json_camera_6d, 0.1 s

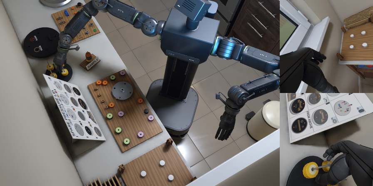R -479 -161 1664, -15 42 89, -35 82 -45, 43, tips 12 12 105, 20 67 106, 6 67 105, -8 36 47, -18 35 43. L 381 168 1277, -2 47 88, 33 -83 45, 81, tips 13 10 103, 18 -89 104, 3 -90 105, -11 -90 102, -24 -88 86. Base. Camera 1515, 2 -47 -88
{"right": {"position": [-0.479, -0.161, 1.664], "rotation": [0.925, 0.379, -0.024, -0.349, 0.823, -0.448], "gripper": 0.043, "thumb": [0.012, 0.012, 0.105], "index": [0.020, 0.067, 0.106], "middle": [0.006, 0.067, 0.105], "ring": [-0.008, 0.036, 0.047], "little": [-0.018, 0.035, 0.043]}, "left": {"position": [0.381, 0.168, 1.277], "rotation": [-0.942, -0.303, 0.142, 0.334, -0.831, 0.445], "gripper": 0.081, "thumb": [0.013, 0.010, 0.103], "index": [0.018, -0.089, 0.104], "middle": [0.003, -0.090, 0.105], "ring": [-0.011, -0.090, 0.102], "little": [-0.024, -0.088, 0.086]}, "base": [0.000, 0.000, 0.000]}

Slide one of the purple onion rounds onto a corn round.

{"right": {"position": [-0.448, -0.163, 1.609], "rotation": [0.943, 0.333, -0.015, -0.303, 0.839, -0.451], "gripper": 0.052, "thumb": [0.012, 0.007, 0.105], "index": [0.020, 0.072, 0.106], "middle": [0.006, 0.071, 0.105], "ring": [-0.008, 0.034, 0.052], "little": [-0.018, 0.033, 0.047]}, "left": {"position": [0.381, 0.168, 1.277], "rotation": [-0.942, -0.304, 0.141, 0.334, -0.831, 0.445], "gripper": 0.081, "thumb": [0.013, 0.010, 0.103], "index": [0.018, -0.089, 0.104], "middle": [0.003, -0.090, 0.105], "ring": [-0.011, -0.090, 0.102], "little": [-0.024, -0.088, 0.086]}, "base": [0.000, 0.000, 0.000]}
